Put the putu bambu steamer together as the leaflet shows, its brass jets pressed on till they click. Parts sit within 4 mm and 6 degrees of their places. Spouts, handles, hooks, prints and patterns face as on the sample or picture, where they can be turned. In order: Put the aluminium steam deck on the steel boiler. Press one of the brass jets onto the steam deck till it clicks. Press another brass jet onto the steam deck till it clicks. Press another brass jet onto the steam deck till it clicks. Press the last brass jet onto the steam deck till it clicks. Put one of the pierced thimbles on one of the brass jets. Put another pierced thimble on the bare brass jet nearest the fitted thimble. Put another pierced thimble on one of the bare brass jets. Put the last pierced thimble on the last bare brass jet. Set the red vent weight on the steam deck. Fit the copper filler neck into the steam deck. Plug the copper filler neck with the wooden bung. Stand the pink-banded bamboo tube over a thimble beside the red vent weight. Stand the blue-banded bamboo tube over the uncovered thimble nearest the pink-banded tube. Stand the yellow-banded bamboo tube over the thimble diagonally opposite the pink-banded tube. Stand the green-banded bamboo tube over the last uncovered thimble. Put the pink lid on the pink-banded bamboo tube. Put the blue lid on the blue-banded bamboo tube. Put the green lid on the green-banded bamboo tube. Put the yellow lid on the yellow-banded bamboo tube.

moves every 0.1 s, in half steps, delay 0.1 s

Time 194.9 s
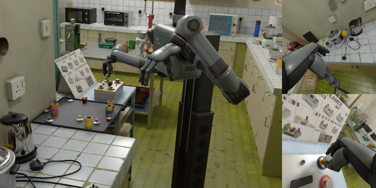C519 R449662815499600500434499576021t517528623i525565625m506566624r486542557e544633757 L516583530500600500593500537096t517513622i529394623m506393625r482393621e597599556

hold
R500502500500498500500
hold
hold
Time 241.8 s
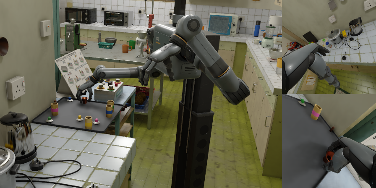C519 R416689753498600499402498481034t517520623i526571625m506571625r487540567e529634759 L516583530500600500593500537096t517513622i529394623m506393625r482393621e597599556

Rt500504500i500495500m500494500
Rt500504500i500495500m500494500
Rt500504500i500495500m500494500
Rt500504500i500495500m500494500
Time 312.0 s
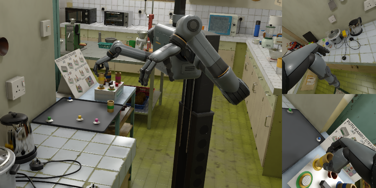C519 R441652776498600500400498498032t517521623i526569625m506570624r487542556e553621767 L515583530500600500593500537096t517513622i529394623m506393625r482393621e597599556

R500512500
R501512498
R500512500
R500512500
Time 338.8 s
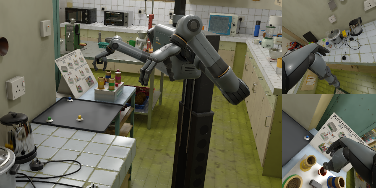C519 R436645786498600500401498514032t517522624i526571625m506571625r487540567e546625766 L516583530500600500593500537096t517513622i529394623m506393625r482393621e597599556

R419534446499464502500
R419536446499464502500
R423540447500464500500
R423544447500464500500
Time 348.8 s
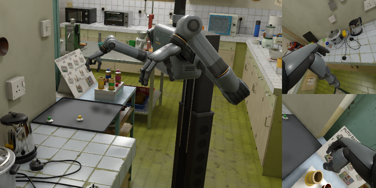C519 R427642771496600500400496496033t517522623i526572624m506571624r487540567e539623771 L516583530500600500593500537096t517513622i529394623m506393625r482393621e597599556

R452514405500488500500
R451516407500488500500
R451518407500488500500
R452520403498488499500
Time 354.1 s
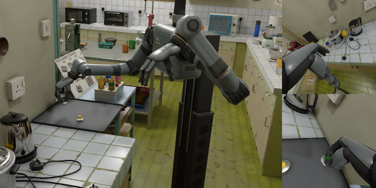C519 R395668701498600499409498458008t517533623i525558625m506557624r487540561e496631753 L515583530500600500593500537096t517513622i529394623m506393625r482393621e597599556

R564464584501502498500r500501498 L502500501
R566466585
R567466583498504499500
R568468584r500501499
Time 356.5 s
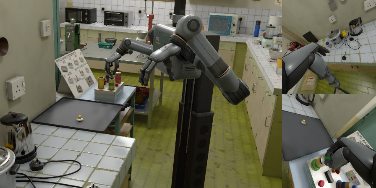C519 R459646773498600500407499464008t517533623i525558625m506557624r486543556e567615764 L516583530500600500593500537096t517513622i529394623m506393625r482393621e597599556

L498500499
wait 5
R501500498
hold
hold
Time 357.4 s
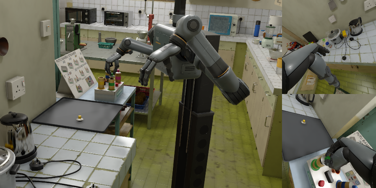C519 R459646773498600500407499464008t517533623i525558625m506557624r486543556e567615764 L515583530500600500593500537096t517513622i529394623m506393625r482393621e597599556

hold
R500502500497500503500
R500506500491500505500
R500508500491500505500
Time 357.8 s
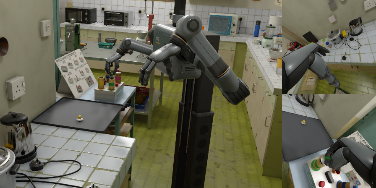C519 R459647772497600499407497464008t517533623i525558625m506557624r486543556e567615763 L515583530500600500593500537096t517513622i529394623m506393625r482393621e597599556

R500510500494500504500
R500510500
R500510500
R500510500
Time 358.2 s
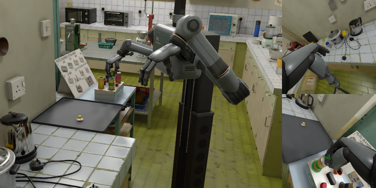C519 R459649772495600495407493464008t517533623i525558625m506557624r486543556e567616762 L515583530500600500593500537096t517513622i529394623m506393625r482393621e597599556

R498510499
R498506499
R500502500
hold
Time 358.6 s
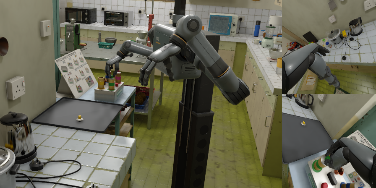C519 R459651772495600495407493464008t517533623i525558625m506557624r486543556e567617761 L515583530500600500593500537096t517513622i529394623m506393625r482393621e597599556

hold
Rt501510497i499493498m500495497
Rt500503499i500498499m500498499
Rt500499500i500501500m500501500
Rt500499500m500501500
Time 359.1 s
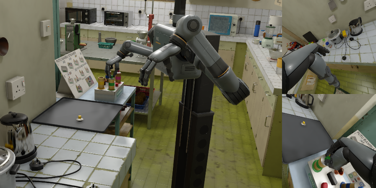C519 R459651772495600495407493464008t517533623i525558625m506557624r486543556e567617761 L515583530500600500593500537096t517513622i529394623m506393625r482393621e597599556

Rt500499500i500502500m500502500
Rt500498500i500502500m500502500
Rt500494500i501507500m500508500r500499502
Rt500489500i501511500m500513500r500499505
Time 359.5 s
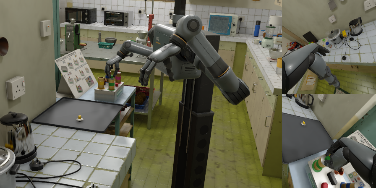C519 R459651772495600495407493464013t517531623i525561625m506559624r486543556e567617761 L515583530500600500593500537096t517513622i529394623m506393625r482393621e597599556

Rt500492500m500511500r500499505
Rt500496500m500506500r500499505
Rr500499505
Rr500499505
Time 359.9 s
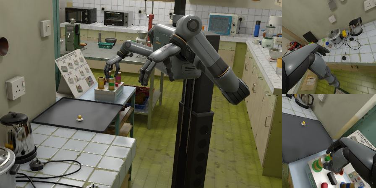C519 R459651772495600495407493464033t517522623i526571625m506571624r487541562e567617761 L515583530500600500593500537096t517513622i529394623m506393625r482393621e597599556

R497498501
R495484502
R486468503
R459464489
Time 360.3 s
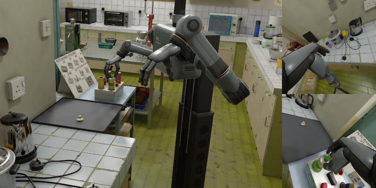C519 R458649772495600495407493464033t517522623i526572625m506571624r487540567e567617762 L515583530500600500593500537096t517513622i529394623m506393625r482393621e597599556

R435470470502498501500 L502500501
R426484444503496499500
R431500427503494499500
R439512415503494499500
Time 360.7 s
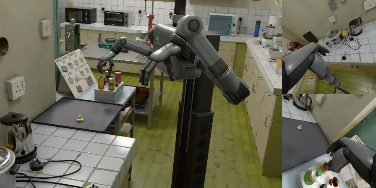C519 R447643766495600495408494462033t517522623i526572625m506571624r487540567e556618769 L516583530500600500593500537096t517513622i529394623m506393625r482393621e597599556

R447518412502494501500 L500500500
R451522411502494501500 L500500500
R454526410500496500500
R456530409500496500500
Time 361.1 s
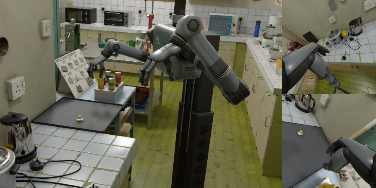C519 R434647747496600497409495458033t517522623i526572625m506571624r487540567e543622771 L516583530500600500593500537096t517513622i529394623m506393625r482393621e597599556

R458532410502494501500
R462534407502494501500
R466536407500494500500
R468538408500494500500
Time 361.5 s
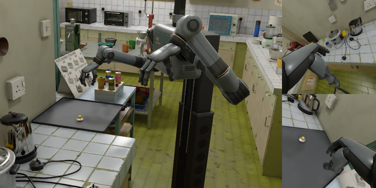C519 R425654727497600498411496455033t517522623i526572625m506571624r487540567e530627767 L515583530500600500593500537096t517513622i529394623m506393625r482393621e597599556

R470540409
R474542408501496498500
R479546406503494499500
R485550409502494501500
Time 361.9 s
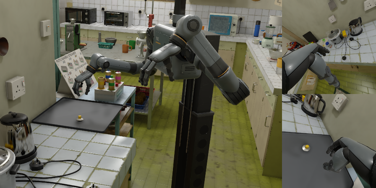C519 R419663706498600498413498452033t517522623i526572625m506571624r487540567e518633759 L516583530500600500593500537096t517513622i529394623m506393625r482393621e597599556

R492552412
R503550427500498500500
R510546441500498500500
R512534462
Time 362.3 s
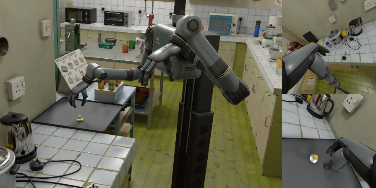C519 R417674688499600499414499449033t517522623i526572625m506571624r487540567e513638749 L515583530500600500593500537096t517513622i529394623m506393625r482393621e597599556

R511522479
R511514490
R506510496
R503504499
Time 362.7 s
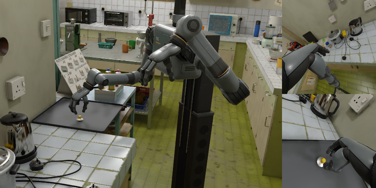C519 R419679682499600499414498449033t517522623i526572625m506571624r487540567e514640746 L516583530500600500593500537096t517513622i529394623m506393625r482393621e597599556

hold
hold
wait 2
R501514498500498500500t500504500i499494500m500495500
R501528498
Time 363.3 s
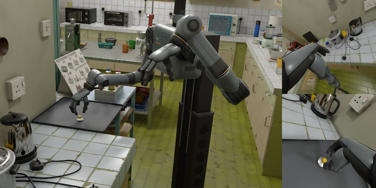C519 R420680682499600499414498449033t517522623i526572625m506571624r487540567e514640746 L516583530500600500593500537096t517513622i529394623m506393625r482393621e597599556

R501532498t500504500i499494500m500495500
R500526500t500504500i499494500m500495500
R500514500i499494500m500495500
Rt500503500i499494499m500495500
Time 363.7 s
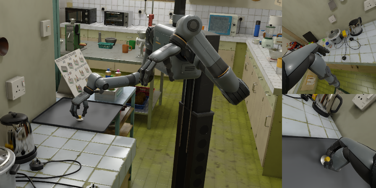C519 R420686681499600499415499448022t517527623i525565625m506566625r487540567e515640745 L515583530500600500593500537096t517513622i529394623m506393625r482393621e597599556

Rt500503500i499493499m500495500
R501500503t500504500m500495500
Rt500504500i500496500m500495500
Rt500499500i500501500m500495500
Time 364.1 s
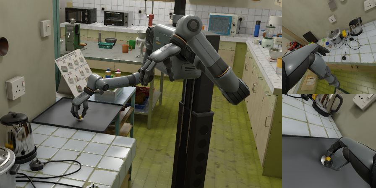C519 R420687681499600499415498448012t517530623i524557624m506559625r487540567e515640745 L516583530500600500593500537096t517513622i529394623m506393625r482393621e597599556

R500500500t500503499i500499499m500499499
R499498502t501509498i500496499m500497498r500500498
R494484508t501513497i500495499m500497498r500500497
R491466520500502500500t501509498i500496499
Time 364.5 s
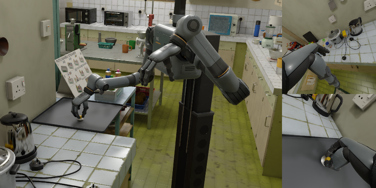C519 R420686681499600499415498448010t517531623i524556624m506558625r487540566e515640745 L516583530500600500593500537096t517513622i529394623m506393625r482393621e597599556

R494452543500506500500t501509497i500495498m500495497r500500497
R498446571500510500500t501509497r500500497e518490529
R502446586500514500500t501511497i499494498m500493497e528488536
R508448593500514500500t501512497r500500497
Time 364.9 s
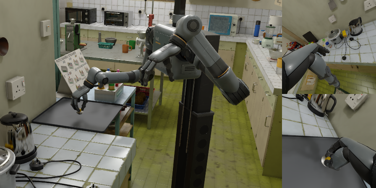C519 R418677691498600499413498451008t517532623i524556624m506557624r487540562e516638750 L515583530500600500593500537096t517513622i529394623m506393625r482393621e597599556

R514450595500514500500t501514496i499493498
R515454596501514498500t501516495i499492497m500492497r500500497
R517456597501516498500
R518456595500516500500r500501498
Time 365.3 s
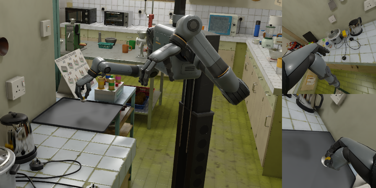C519 R421666712498600499408498461008t517532623i524555624m506557625r487540559e524634759 L516583530500600500593500537096t517513622i529394623m506393625r482393621e597599556

R520458596500516500500
R522460596501516498500
R522462596500516500500r500501499
R523462599500516500500
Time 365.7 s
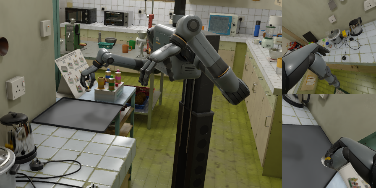C519 R425657733499600499404498473007t516532623i524555624m506557625r487541557e533629766 L516583530500600500593500537096t517513622i529394623m506393625r482393621e597599556

R525464600501516498500
R529466600501516498500
R531468600502516501500
R532474597502516501500
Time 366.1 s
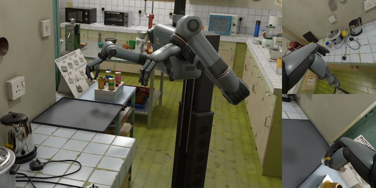C519 R431649754499600499401498485007t516532623i524555624m506557625r487542557e541624769 L515583530500600500593500537096t517513622i529394623m506393625r482393621e597599556

R533482586500514500500
R533490571500512500500
R526500546500510500500
R520506524501506498500
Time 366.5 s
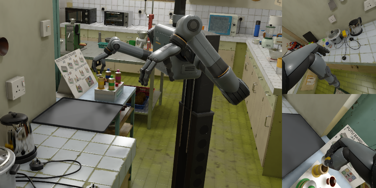C519 R438645773498600499400498495007t516532623i524555624m506557625r487542557e549620770 L516583530500600500593500537096t517513622i529394623m506393625r482393621e597599556

R511508509 L501500498
R506508501
R503506499
hold
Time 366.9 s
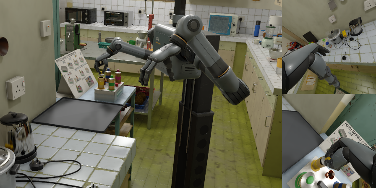C519 R441646776498600500400498498007t516532623i524555624m506557625r487542557e552620769 L516583530500600500593500537096t517513622i529394623m506393625r482393621e597599556

hold
L499500502
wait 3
R500502500498500504500
R501504498497500507500t502515495r500501500
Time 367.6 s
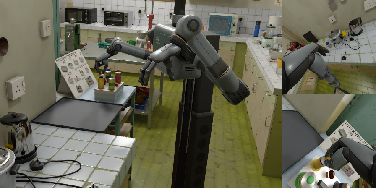C519 R441646776499600500400499498007t516532623i524555624m506557625r487542557e552620769 L516583530500600500593500537096t517513622i529394623m506393625r482393621e597599556

R501508498497500507500
R501510498
R500510500499500502500
R498510499
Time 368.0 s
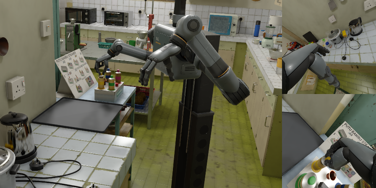C519 R441648776494600498400494498007t517532623i524555624m506557625r486543557e554621767 L516583530500600500593500537096t517513622i529394623m506393625r482393621e597599556

R498510499
R500510500
R500508500
hold
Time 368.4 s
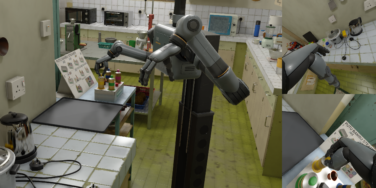C519 R440650776494600498400494498007t517532623i524555624m506557625r486543557e554622766 L516583530500600500593500537096t517513622i529394623m506393625r482393621e597599556

hold
Rt502511497i500494498m500494497
Rt501504499i500498499m500498499
Rt500499500i500501500m500501500
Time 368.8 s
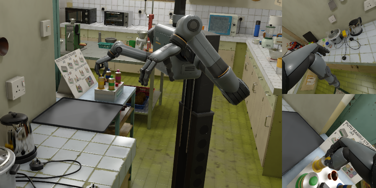C519 R440651776494600498400494498008t517532623i524555624m506557625r486543557e554622766 L516583530500600500593500537096t517513622i529394623m506393625r482393621e597599556

Rt500499500i500501500
Rt500498500i500502500m500502500
Rt500498500i500502500m500502500
Rt500494500i501508500m500508500r500499502
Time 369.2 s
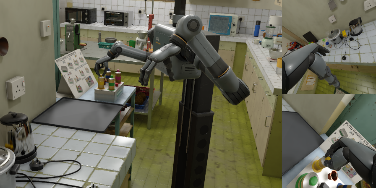C519 R440650776494600498400494498012t517530623i524557624m506559625r486543557e554622766 L516583530500600500593500537096t517513622i529394623m506393625r482393621e597599556

Rt500490500i501514500m500513500r500499505
Rt500488500i502516500m500515499r500497507
Rt500492500r500498507
Rt500497500m500505500
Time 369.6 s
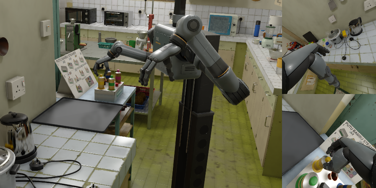C519 R440651776494600498400494498036t517519623i526572624m506573624r487541562e554622766 L516583530500600500593500537096t517513622i529394623m506393625r482393621e597599556

Rr500500503
Re496510489
Re481538463
Re466562437
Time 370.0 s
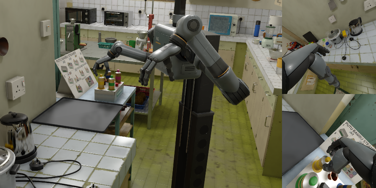C519 R440650776494600498400494498041t517518623i526575624m506576625r487540566e554623765 L516583530500600500593500537096t517513622i529394623m506393625r482393621e597599556

R498500499e453568423
R496498498500500500500e443562419 L499500497
Re439552419
Re434544421
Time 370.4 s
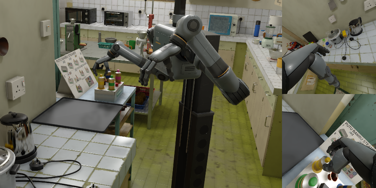C519 R440650776493600497400493498041t517518623i526575624m506576625r487540566e544636749 L516583530500600500593500537096t517513622i529394623m506393625r482393621e597599556

R500500500e429534422
Re426526425
Re424516428
Re423508432
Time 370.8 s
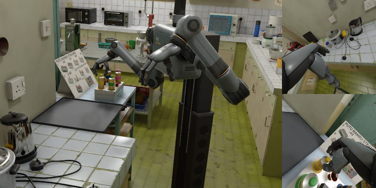C519 R440651776493600497400493498041t517518623i526575624m506576625r487540566e529644732 L516583530500600500593500537096t517513622i529394623m506393625r482393621e597599556

R500498500e419498435
Re419492439
Re420484444
R497498501e418478447
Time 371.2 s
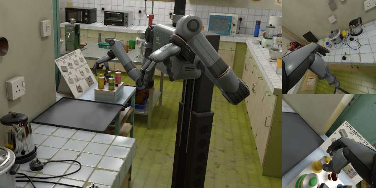C519 R441651776493600497400493498041t517518623i526575624m506576625r487540566e513644717 L516583530500600500593500537096t517513622i529394623m506393625r482393621e597599556

Re418472452
Re423466456
Re423460460
Re425454466
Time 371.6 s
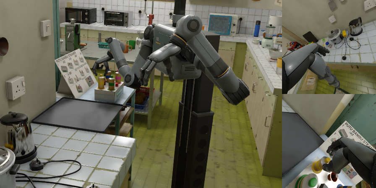C519 R440651776494600497400494498041t517518623i526575624m506576625r487540566e495638706 L516583530500600500593500537096t517513622i529394623m506393625r482393621e597599556

Re428450469
R499498502e430444474
Re431440479
Re433436484
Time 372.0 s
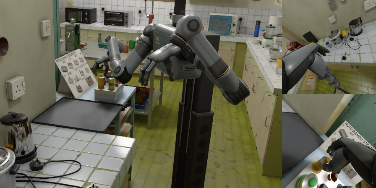C519 R440651776494600497400494498041t517518623i526575624m506576625r487540566e479628699 L516583530500600500593500537096t517513622i529394623m506393625r482393621e597599556

R500498500e436432488
R500496500e440428492
R500486500500500500500e451434498
R501468498e470454500
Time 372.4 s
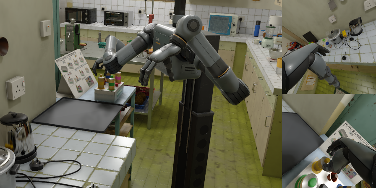C519 R440650776494600497400494498041t517518623i526575624m506576625r487540566e465613696 L515583530500600500593500537096t517513622i529394623m506393625r482393621e597599556

R504450485e481462488
R511436465e479440469
R513428449e474410454
R515424439e480392446
